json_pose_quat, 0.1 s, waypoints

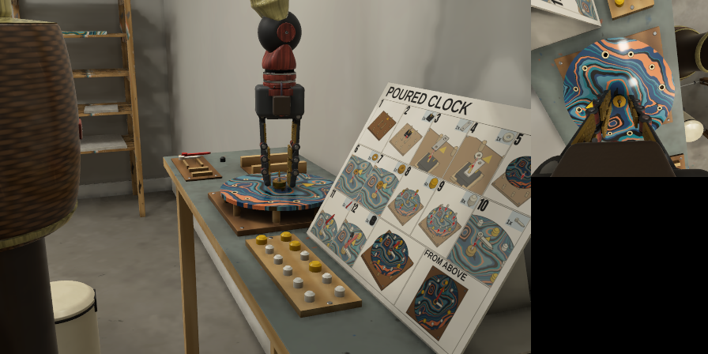R 573 -22 72, 0 0 -100, -97 25 0, 34. Base. Camera 200 -1029 369, 31 91 -27, 95 -32 -1
{"arm": {"position": [0.573, -0.022, 0.072], "rotation": [0.003, 0.614, -0.789, -0.001], "gripper": 0.034}, "base": [0.000, 0.000, 0.000]}

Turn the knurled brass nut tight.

{"arm": {"position": [0.573, -0.021, 0.071], "rotation": [0.000, 0.846, -0.533, -0.002]}, "base": [0.000, 0.000, 0.001]}
